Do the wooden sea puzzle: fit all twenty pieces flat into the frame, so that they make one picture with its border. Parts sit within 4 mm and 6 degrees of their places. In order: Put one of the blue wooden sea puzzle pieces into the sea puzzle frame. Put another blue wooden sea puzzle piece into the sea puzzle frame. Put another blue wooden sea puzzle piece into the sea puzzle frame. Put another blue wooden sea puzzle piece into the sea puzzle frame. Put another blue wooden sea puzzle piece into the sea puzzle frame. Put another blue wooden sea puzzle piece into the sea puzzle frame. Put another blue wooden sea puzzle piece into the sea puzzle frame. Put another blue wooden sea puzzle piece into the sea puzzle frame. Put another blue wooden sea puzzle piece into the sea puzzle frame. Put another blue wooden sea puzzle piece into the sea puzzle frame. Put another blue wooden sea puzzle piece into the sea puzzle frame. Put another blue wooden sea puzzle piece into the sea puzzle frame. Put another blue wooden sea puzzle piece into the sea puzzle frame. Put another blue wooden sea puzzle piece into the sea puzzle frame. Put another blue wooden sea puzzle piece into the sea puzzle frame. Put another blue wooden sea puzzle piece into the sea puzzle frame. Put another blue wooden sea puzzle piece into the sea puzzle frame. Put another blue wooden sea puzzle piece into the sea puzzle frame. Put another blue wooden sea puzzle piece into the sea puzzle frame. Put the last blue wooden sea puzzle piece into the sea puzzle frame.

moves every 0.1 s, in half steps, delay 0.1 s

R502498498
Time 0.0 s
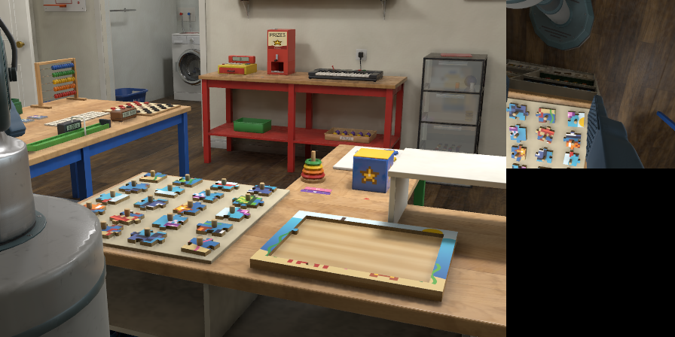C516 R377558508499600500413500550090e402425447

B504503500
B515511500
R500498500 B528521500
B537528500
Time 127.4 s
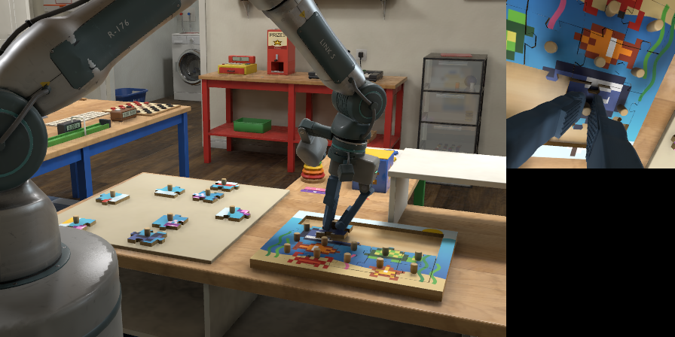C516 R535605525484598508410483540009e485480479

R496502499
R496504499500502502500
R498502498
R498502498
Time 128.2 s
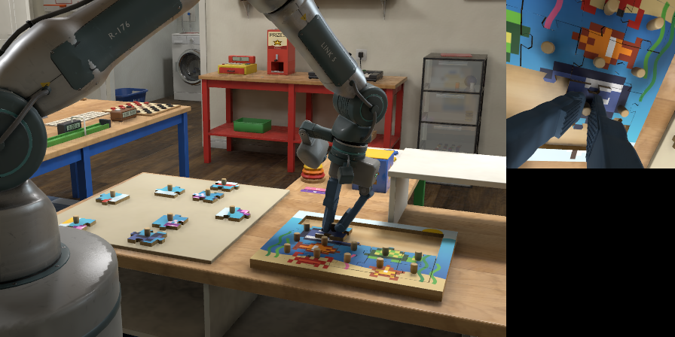C516 R535606525483598508411481541009e486481480

R498498498
hold
R498498500
R498500500
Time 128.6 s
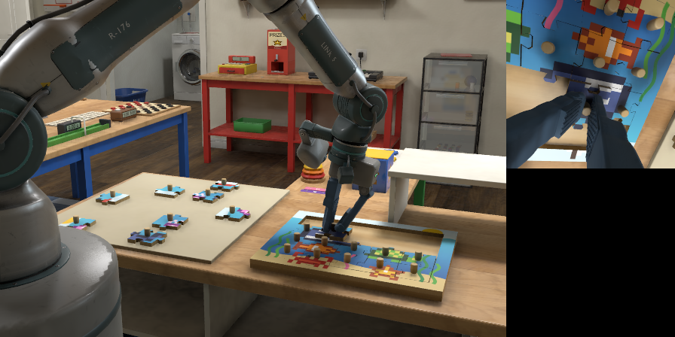C516 R535606525483598508411481541009e486481480

R498502498
hold
R498502498502500498500
hold
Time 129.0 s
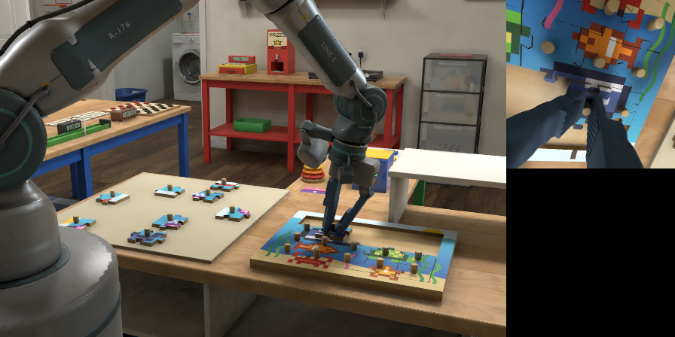C516 R535606525483598508411481541009e486481480

hold
R498500498
R498498498
hold
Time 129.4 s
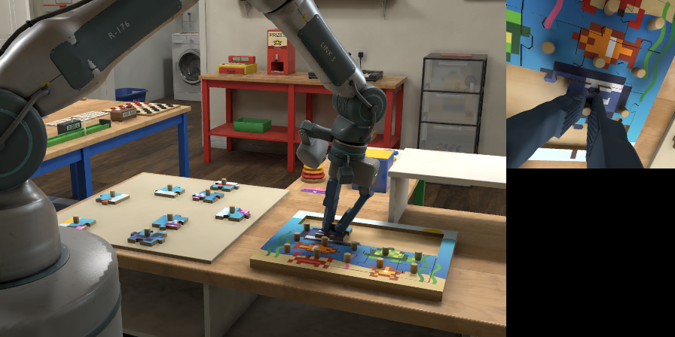C516 R535606525484598508411482541009e486481479

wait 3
R498500498
R500500498
R500502498
R498502498
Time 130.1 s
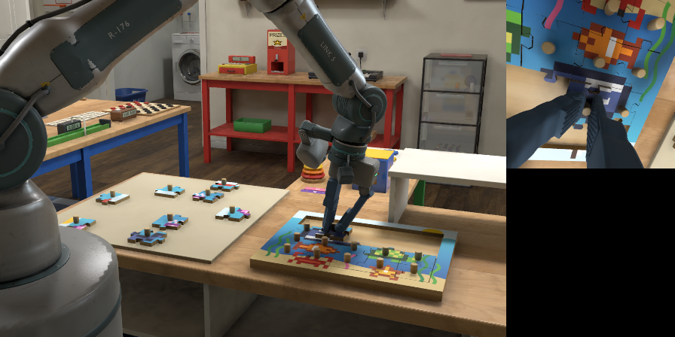C516 R535606525484598508411482541009e486481479

hold
hold
R498500498
R498496498
R496498501500498500500
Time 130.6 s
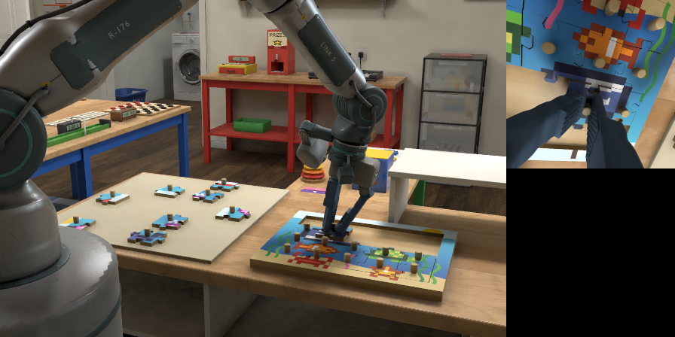C516 R535606525484598508411482541009e486481479

R496498501500496500500
R496500499500496500500
hold
R498498498500504500500
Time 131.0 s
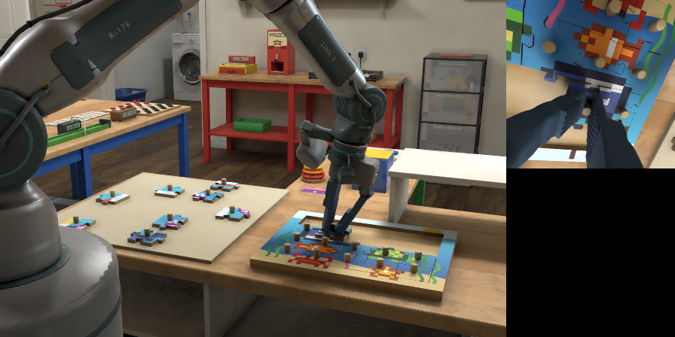C516 R535606525483598508410482539009e486481480

R502496500500508500500
hold
R500498498
R496498499
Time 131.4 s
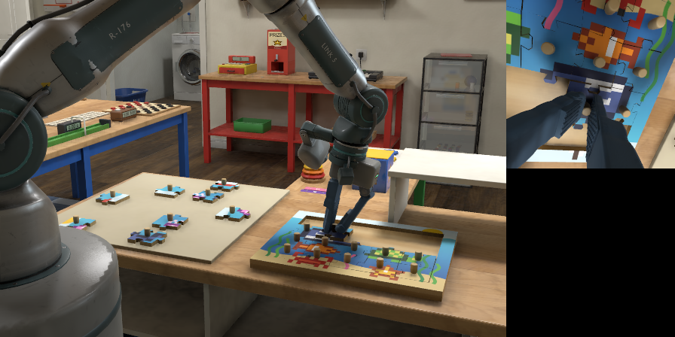C516 R535606525483598508411481542009e486481479

R496500499500498498500
hold
R496498501500498500500
hold
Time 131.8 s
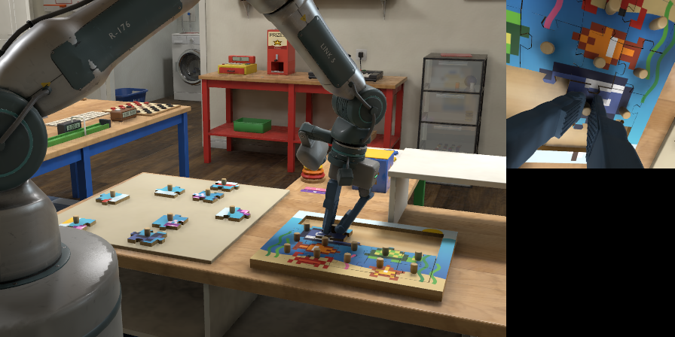C516 R535607525484598508411482542009e486481480

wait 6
R496500499500498500500
R496504499
hold
R498500498500500500510
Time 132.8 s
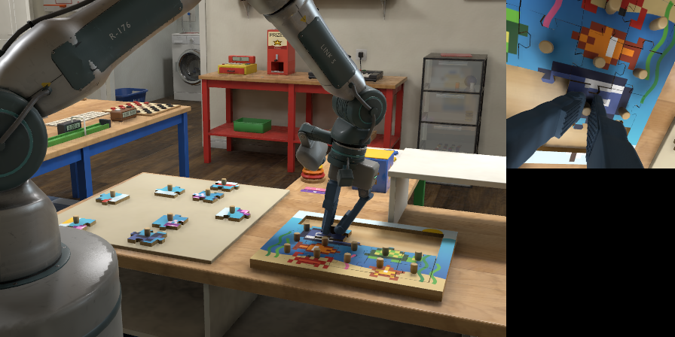C516 R535607525483598508410482540009e486482480

R498498498
hold
hold
R498494500
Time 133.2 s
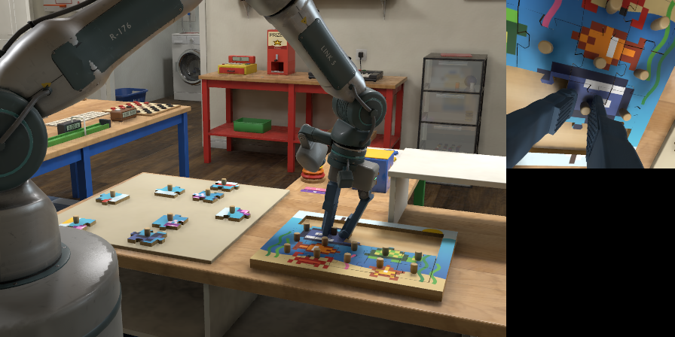C516 R535608525483598508410482541019e486482480

R496478501
R492460500
R477458499
R456468497
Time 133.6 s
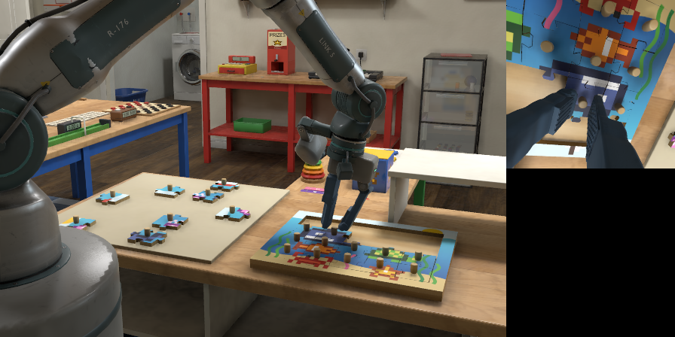C516 R534603525484598508410482540019e485480479

R426480498500498498500
R397486498
R373492500
R363494500
